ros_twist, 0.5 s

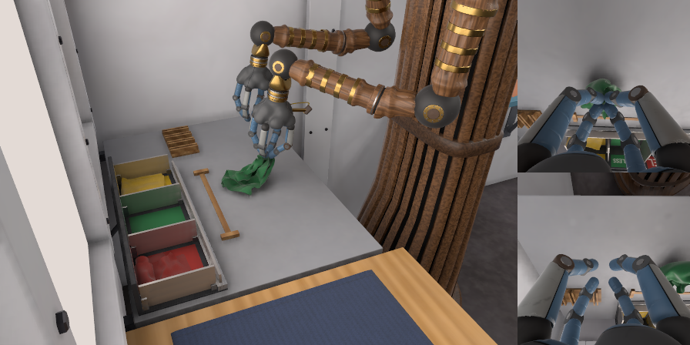R 401 -358 118, 17 1 -98, 69 71 13, 35, tips 0 -27 179, 27 0 178, 0 27 178, -27 0 178. L 440 -105 106, 17 -4 -98, -69 70 -15, 9, tips 0 15 175, 13 1 174, 1 -13 174, -12 1 173. Base. Camera 867 998 794, -29 -79 -54, -94 35 -2

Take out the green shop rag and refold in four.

right_twist: {linear: {x: 0.000, y: 0.000, z: 0.000}, angular: {x: 0.00, y: 0.00, z: 0.00}}
right_gripper: {position: 0.035}
right_thumb: {thumb_x: 0.000, thumb_y: 0.000, thumb_z: 0.000}
right_index: {index_x: 0.000, index_y: 0.000, index_z: 0.000}
right_middle: {middle_x: 0.000, middle_y: 0.000, middle_z: 0.000}
right_ring: {ring_x: 0.000, ring_y: 0.000, ring_z: 0.000}
left_twist: {linear: {x: -0.177, y: -0.008, z: -0.129}, angular: {x: 0.06, y: 0.18, z: 0.01}}
left_gripper: {position: 0.000}
left_thumb: {thumb_x: 0.000, thumb_y: 0.000, thumb_z: 0.000}
left_index: {index_x: 0.000, index_y: 0.000, index_z: 0.000}
left_middle: {middle_x: 0.000, middle_y: 0.000, middle_z: 0.000}
left_ring: {ring_x: 0.000, ring_y: 0.000, ring_z: 0.000}
cmd_vel: {linear: {x: 0.000, y: 0.000}, angular: {z: 0.000}}
